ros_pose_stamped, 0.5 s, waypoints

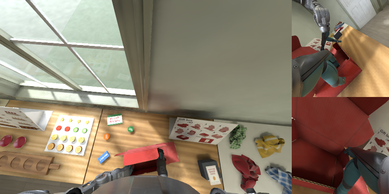R 20 -98 64, 7 1 -100, 100 -2 7, 96, tips 11 -31 113, 21 130 107, 2 133 107, -13 130 105. L -18 134 62, 22 -15 -97, -6 98 -17, 12, tips 15 -28 124, 15 -66 126, 6 -44 74, -10 -40 66. Base. Head 0 69. Camera 216 0 964, 36 0 -93, 0 -100 0
right_pose: {position: {x: 0.0200, y: -0.0977, z: 0.0635}, orientation: {x: 0.714, y: 0.699, z: 0.027, w: 0.021}}
right_gripper: {position: 0.0960}
right_thumb: {thumb_x: 0.0107, thumb_y: -0.0312, thumb_z: 0.1126}
right_index: {index_x: 0.0208, index_y: 0.1300, index_z: 0.1070}
right_middle: {middle_x: 0.0018, middle_y: 0.1331, middle_z: 0.1069}
right_ring: {ring_x: -0.0127, ring_y: 0.1304, ring_z: 0.1046}
left_pose: {position: {x: -0.0175, y: 0.1336, z: 0.0619}, orientation: {x: -0.039, y: 0.990, z: -0.080, w: 0.106}}
left_gripper: {position: 0.0122}
left_thumb: {thumb_x: 0.0151, thumb_y: -0.0278, thumb_z: 0.1240}
left_index: {index_x: 0.0150, index_y: -0.0662, index_z: 0.1256}
left_middle: {middle_x: 0.0064, middle_y: -0.0438, middle_z: 0.0741}
left_ring: {ring_x: -0.0098, ring_y: -0.0404, ring_z: 0.0661}
base: {forward: 0.0000, left: 0.0000, turn_left: 0.000}
head: {pan: 0.000, tilt: 1.199}

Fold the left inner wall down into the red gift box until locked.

right_pose: {position: {x: 0.0200, y: -0.0985, z: 0.0607}, orientation: {x: 0.715, y: 0.699, z: 0.020, w: 0.015}}
right_thumb: {thumb_x: 0.0113, thumb_y: -0.0311, thumb_z: 0.1128}
right_index: {index_x: 0.0208, index_y: 0.1298, index_z: 0.1067}
right_middle: {middle_x: 0.0015, middle_y: 0.1290, middle_z: 0.1099}
right_ring: {ring_x: -0.0126, ring_y: 0.1305, ring_z: 0.1045}
left_pose: {position: {x: -0.0168, y: 0.1339, z: 0.0589}, orientation: {x: -0.097, y: 0.983, z: -0.106, w: 0.116}}
left_gripper: {position: 0.0039}
left_thumb: {thumb_x: 0.0152, thumb_y: -0.0363, thumb_z: 0.1249}
left_index: {index_x: 0.0150, index_y: -0.0649, index_z: 0.1253}
left_middle: {middle_x: 0.0064, middle_y: -0.0438, middle_z: 0.0751}
left_ring: {ring_x: -0.0098, ring_y: -0.0404, ring_z: 0.0654}
base: {forward: 0.0001, left: 0.0000, turn_left: 0.000}
head: {pan: 0.000, tilt: 1.198}
